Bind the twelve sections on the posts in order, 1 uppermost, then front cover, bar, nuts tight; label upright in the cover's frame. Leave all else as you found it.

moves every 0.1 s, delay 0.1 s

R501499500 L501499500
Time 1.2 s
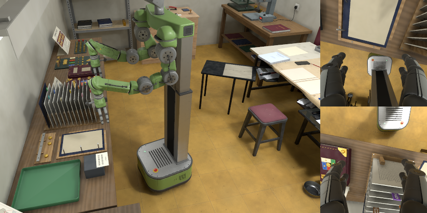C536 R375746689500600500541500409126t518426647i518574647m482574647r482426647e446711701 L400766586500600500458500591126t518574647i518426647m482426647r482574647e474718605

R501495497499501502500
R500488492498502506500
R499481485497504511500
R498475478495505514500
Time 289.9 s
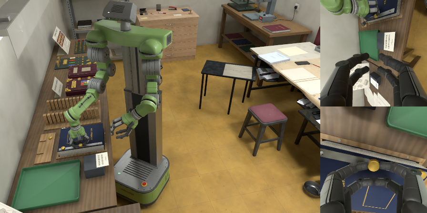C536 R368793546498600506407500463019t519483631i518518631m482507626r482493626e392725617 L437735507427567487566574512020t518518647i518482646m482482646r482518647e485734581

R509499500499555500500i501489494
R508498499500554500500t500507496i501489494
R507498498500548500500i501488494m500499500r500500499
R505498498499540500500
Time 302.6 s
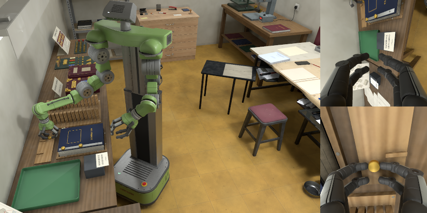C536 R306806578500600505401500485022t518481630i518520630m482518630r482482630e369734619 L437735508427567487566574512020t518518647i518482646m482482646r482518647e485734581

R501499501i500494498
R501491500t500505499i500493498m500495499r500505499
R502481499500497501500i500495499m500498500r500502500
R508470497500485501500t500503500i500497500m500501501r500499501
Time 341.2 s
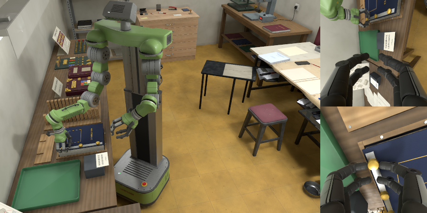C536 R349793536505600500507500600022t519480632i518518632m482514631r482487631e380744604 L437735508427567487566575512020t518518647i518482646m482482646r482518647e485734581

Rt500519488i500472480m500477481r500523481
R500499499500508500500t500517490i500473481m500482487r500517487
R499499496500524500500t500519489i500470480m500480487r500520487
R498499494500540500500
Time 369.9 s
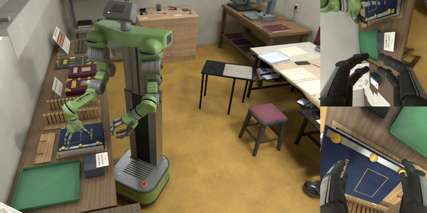C536 R367781545496600504427500432126t518426647i518574647m482574647r482426647e391728616 L437735508427567487565575512020t518518647i518482646m482482646r482518647e485734581

R511489486491490502500i500489500m500489500r500511500 L494533504499498505500
R515486481488486503500t500508499i500490499m500490499r500510499 L492545505498498507500
R517484478485483503500t500505499i500489499m500490499r500510499 L490553506498498508500
R518484476484482503500t500505500i500489500m500490500r500511500 L490557507497497509500
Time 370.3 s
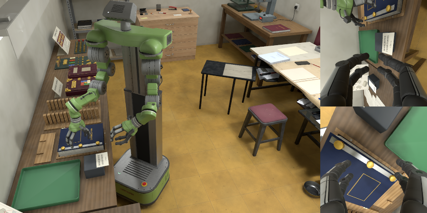C536 R372777538494599489439487422102t518441647i518559647m482560647r482441647e393729618 L434750509422560484559580512020t518518647i518482646m482482646r482518647e485741588

R518484475483482504500t500505500i500495500m500490500r500505500 L490556507497497509500
R518486474483482504500t500507500i500494500m500495500r500505500 L491551506498498508500
R518488474483481504500t500507500m500496500r500504500 L492542505498498506500
R519491474484481503500t500504501i500486500m500488500r500514500 L494531504499498504500
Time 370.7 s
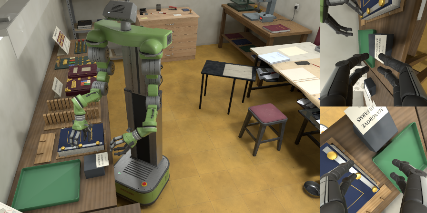C536 R380770524495592462466462414084t518450646i518550646m482550647r482450647e395734621 L430774511415549480548587511020t518518647i518482646m482482646r482518647e486750601

R518493474483482503500t500498500i500498500m500498500r500502500 L496520503499499503500
R518495474483482503500t500501500m500501500
R518497474483481504500i500505500
R518499474483481504500 L501499502
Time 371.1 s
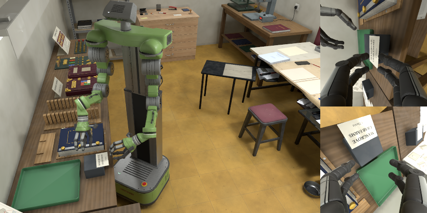C536 R387768514502582443488444418080t518450647i518546646m482546647r482453647e396738622 L428779511414547478545588511020t518518647i518482646m482482646r482518647e486751602

R516500476484483503500
R514500478486484502500
R512501482488487502500
R510501487490490502500
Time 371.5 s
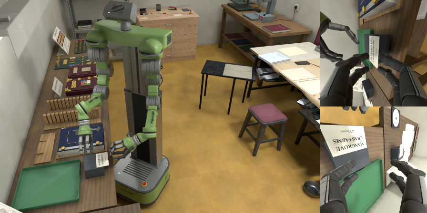C536 R394767503514569429510428431080t518452647i518548647m482548647r482452647e395742622 L429779512414547478546588511020t518518647i518482646m482482646r482518647e486751602

R506500493494494501500 L500499501
R502500497497497500500
R501500500
hold
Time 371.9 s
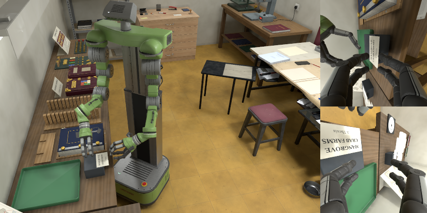C536 R396768500519564426516423438080t518452647i518548647m482548647r482452647e395744621 L429779512414547478546588511020t518518647i518482646m482482646r482518647e486751602

hold
R500508502 L498505500499499504500
R500516502 L496510499498499508500
R500518502501500500500 L495514499497500511500
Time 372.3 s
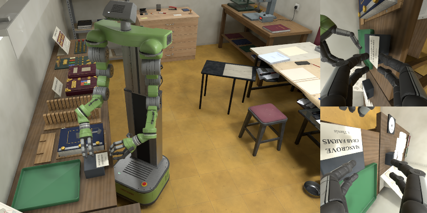C536 R396770500519564426516423438080t518452647i518548647m482548647r482452647e395744621 L428781511413544478542590511020t518518647i518482646m482482646r482518647e486751602

R500514501 L494515499497500512500
R501511501 L490515498497500511500
R501509501 L487511497498499508500
R500505502 L484507497499499504500
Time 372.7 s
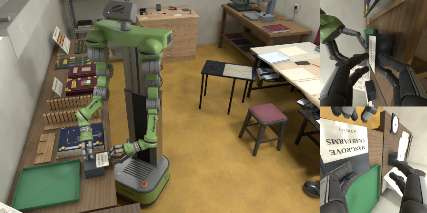C536 R396776500519565426516424437080t518452647i518548647m482548647r482452647e395745622 L424786510407528476528596507020t518518647i518482646m482482646r482518647e486754601

L484504497
R500501501 L489501498
L496500500
Rt500497500
